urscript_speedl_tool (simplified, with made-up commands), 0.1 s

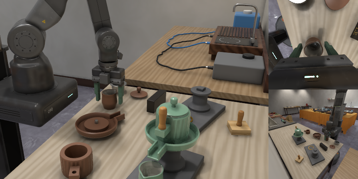R -90 475 987, 0 100 0, 95 0 -31, 80. Base. Camera 1310, 0 40 91, 100 -1 0

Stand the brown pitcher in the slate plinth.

speedl(in_tool([0.002, 0.010, -0.001, 0.00, 0.00, 0.00]), a=5)
rq_move(163)
set_base([0.000, 0.000, 0.00])
